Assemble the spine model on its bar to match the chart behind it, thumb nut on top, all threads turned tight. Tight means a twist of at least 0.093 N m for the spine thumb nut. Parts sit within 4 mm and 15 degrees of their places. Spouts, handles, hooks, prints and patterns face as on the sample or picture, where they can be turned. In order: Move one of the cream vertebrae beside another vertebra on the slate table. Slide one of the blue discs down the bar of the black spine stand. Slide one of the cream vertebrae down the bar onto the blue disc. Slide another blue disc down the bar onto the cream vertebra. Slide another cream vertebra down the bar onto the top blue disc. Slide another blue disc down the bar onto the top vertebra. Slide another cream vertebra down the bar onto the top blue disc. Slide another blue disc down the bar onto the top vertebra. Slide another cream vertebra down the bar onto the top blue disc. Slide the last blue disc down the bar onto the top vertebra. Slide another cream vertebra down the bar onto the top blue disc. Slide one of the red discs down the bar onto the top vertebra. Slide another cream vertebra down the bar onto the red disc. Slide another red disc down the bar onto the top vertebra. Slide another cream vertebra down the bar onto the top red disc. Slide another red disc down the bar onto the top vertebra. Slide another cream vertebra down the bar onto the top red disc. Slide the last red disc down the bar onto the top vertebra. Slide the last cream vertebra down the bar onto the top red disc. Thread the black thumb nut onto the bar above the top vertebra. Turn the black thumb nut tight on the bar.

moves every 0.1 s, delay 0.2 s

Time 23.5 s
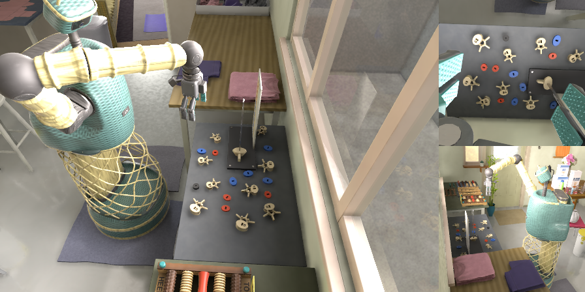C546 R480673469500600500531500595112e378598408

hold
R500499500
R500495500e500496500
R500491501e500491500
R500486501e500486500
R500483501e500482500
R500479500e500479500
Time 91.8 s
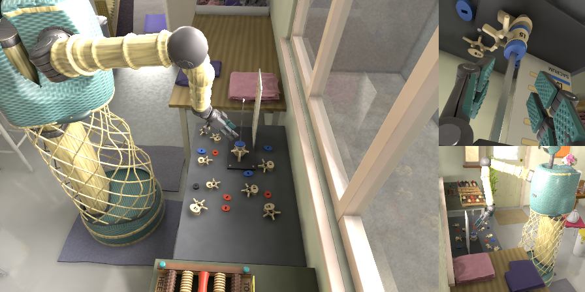C546 R519744513563577511485499599053e482597444

Re502483537
R500499501500500500500e501484537
Re501485537
Re500487538
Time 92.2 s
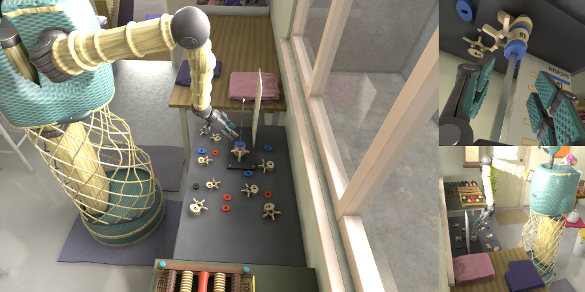C546 R519744513563577511485499599053e483589459

Re499491530
hold
hold
hold
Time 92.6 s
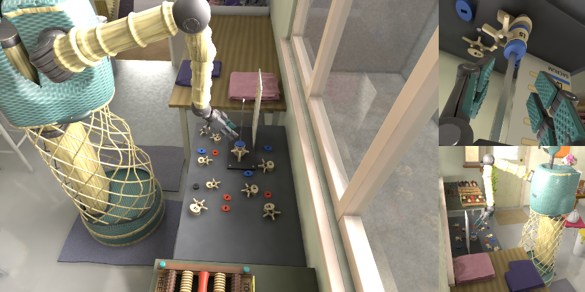C546 R519744513563577511485499599053e483584473

hold
hold
R494497495500500500519
R488495486500499500500
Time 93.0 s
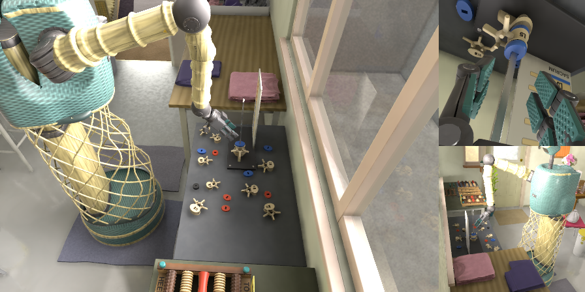C546 R519744512563577510485499599053e483584474

R483499473500497500500
R481506464500495500500
R480511459500492500500
R480513456500490500500
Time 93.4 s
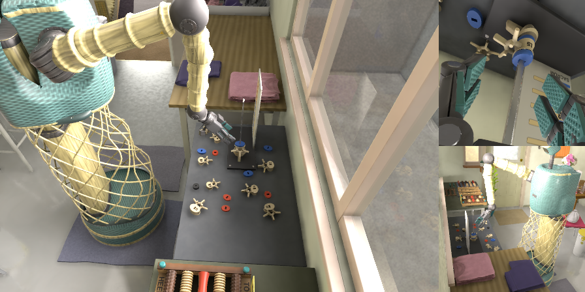C546 R514743504563577512482499598072e482583468

R479514455500488500500
R479514455500488500500
R479515456500488500500
R479516456500489500500
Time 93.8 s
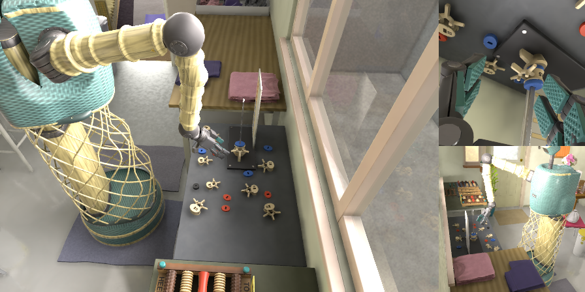C546 R506748488561577520469499595072e479588445

R479516456500489500500e478516444
R478516457500488500500e475515445
R477516456500488500500e473516449
R478517457500489500500e471515451
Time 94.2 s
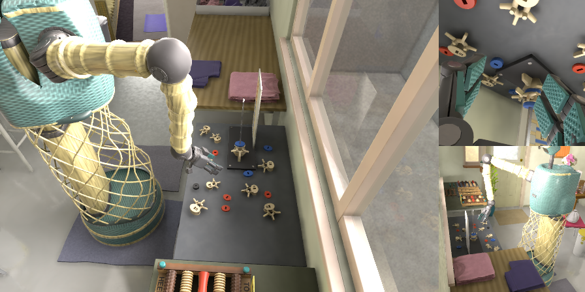C546 R496756467556577532451499587072e472594421

R479517458500489500500e468515452
R479517457500488500500e467516456
R478518457500488500500e467516460
R478517459500489500500e472514468
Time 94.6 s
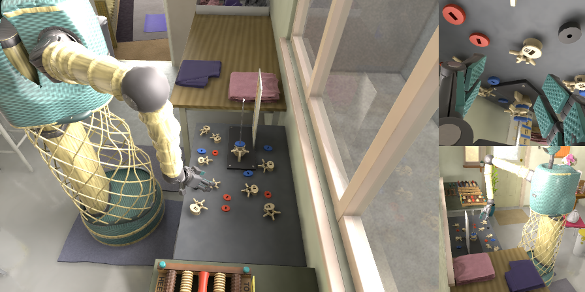C546 R488762450550576540439499579072e459601400

R477516461499490500500e480512478
R478515465500491500500
R482512472500495500500
R486508480500498500500
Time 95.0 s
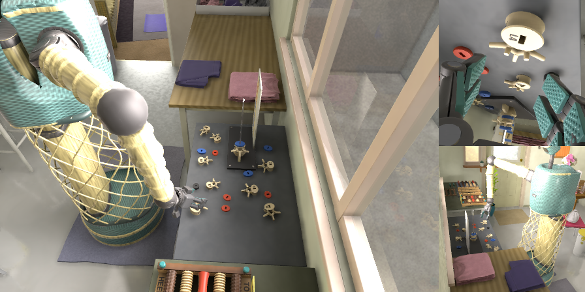C546 R477771430543576549425500566072e447607386

R493503490
hold
hold
hold
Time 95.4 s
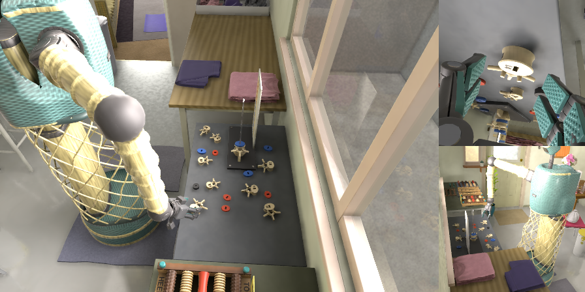C546 R472774422541576550423499564072e445610383

hold
R500499501
R500499502
hold
hold
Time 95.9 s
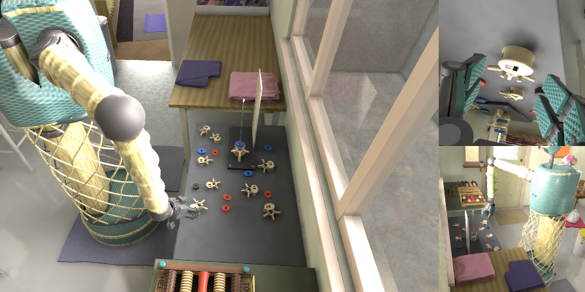C546 R472774423541576550423499564072e445610383

hold
R503508506
R506516512
R508519515
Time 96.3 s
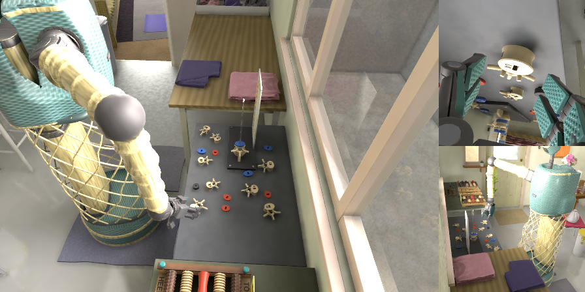C546 R473774423541576550423499564072e445610383

R509517513e508518505
R508514511e507515505
R505511508e505512504
R503505504e503506502
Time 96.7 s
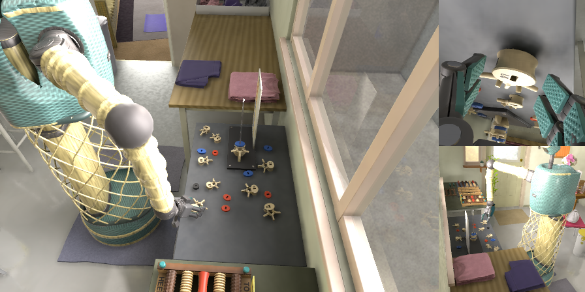C546 R476781428541576550423499564072e448618385

R501501502e501502501
Re500499500
R498500501500499501474
R501498501
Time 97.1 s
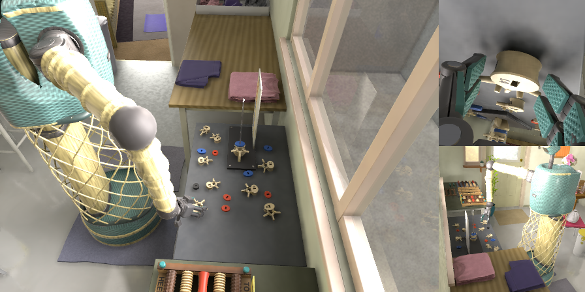C546 R477785430541576550423499564072e450621386

hold
hold
R500500501
hold
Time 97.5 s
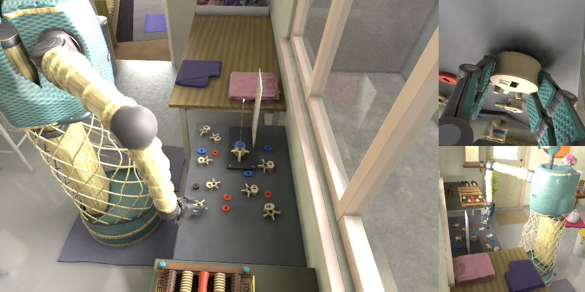C546 R477784430540576551422499563051e450621387

hold
R504489505500501500500
R509477510499502500500
R517470517499506500500
R521469523500511500500
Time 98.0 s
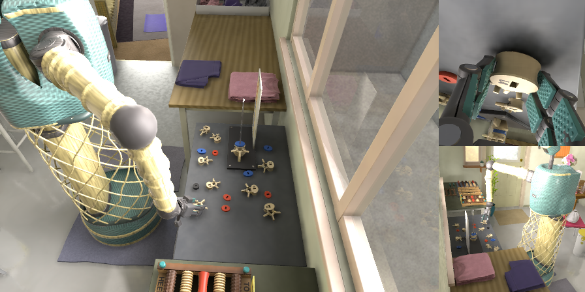C546 R478783431540576551423499564051e450620387

R523471525500515499500
R522475523500518499500
R520478521500519500500
R520478519500519500500
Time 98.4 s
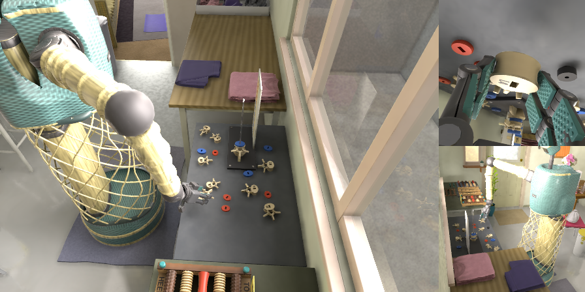C546 R486770439547577543433499574051e451609389

R520478519500519500500
R519478519500519499500
R519477519500519499500
R518477519500519500500
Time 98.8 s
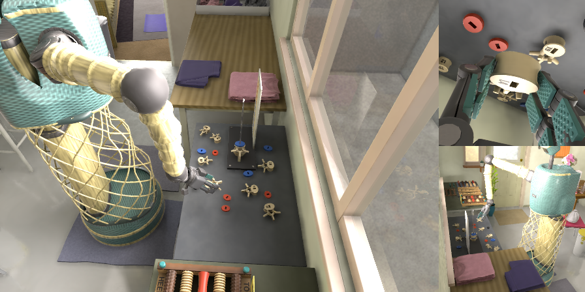C546 R495761448557577529457499590051e460600401

R518477519500519500500
R518477518499519500500
R518476518500519500500
R516475518500519500500e511478538
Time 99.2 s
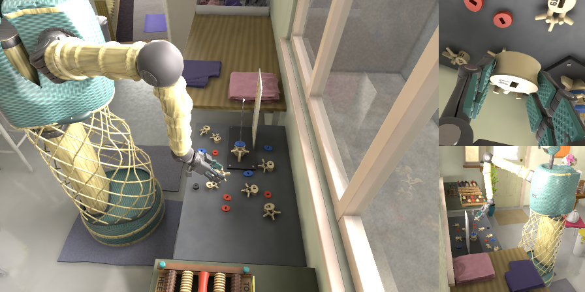C546 R502753455563577514480499598051e468591417

R516474517500520499500e509477538
R516473517500519499500e507475541
R515474518500519500500e505474542
R514473517500519500500e502474542
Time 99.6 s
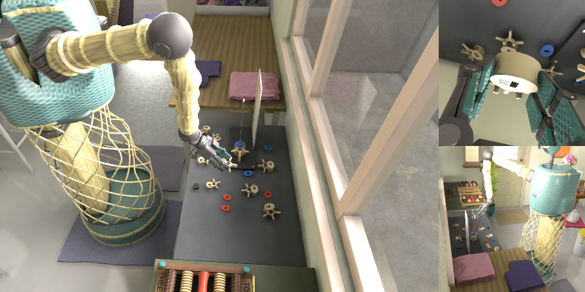C546 R510741463564577492513499599051e473581434

R513472516500519500500e499473542
R513471515500519500500e496472541
R513470516500519500500e495474541
R512470515499519500500e493475539
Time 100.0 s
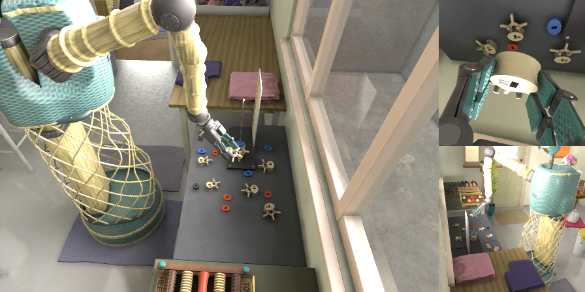C546 R516730469559576475540499592051e474570451

R510470515499519500500
R509470515500519500500
R509470515500519500500
R508470515500519500500
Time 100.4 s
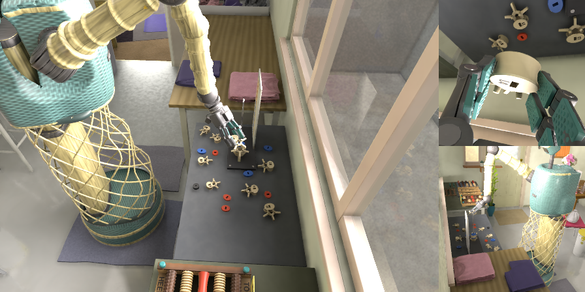C546 R521717476550576459564500577051e471559468

R507470515500519500500
R507470516500519500500
R506470517500520500500
R506471518500519500500
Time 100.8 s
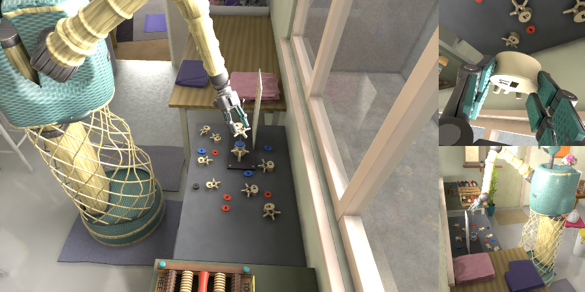C546 R524706481538576448581499559051e467552477

R505472520500519500500
R504473521500519500500
R504474524500519500500
R505477526500518500500
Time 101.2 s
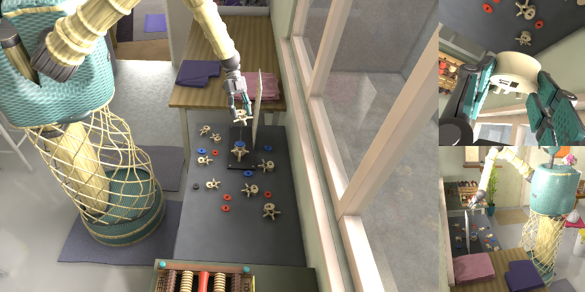C546 R527692490519577439596500530051e465549480

R505480532500516500500
R506484536500514500500
R505490533500509500500
R504496526500504500500
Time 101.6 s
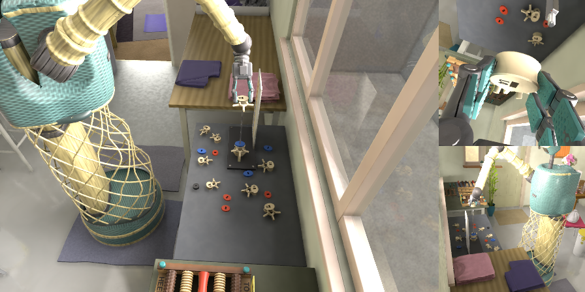C546 R529682502502577436600500503051e465550485

R502499513
R501499504
hold
hold
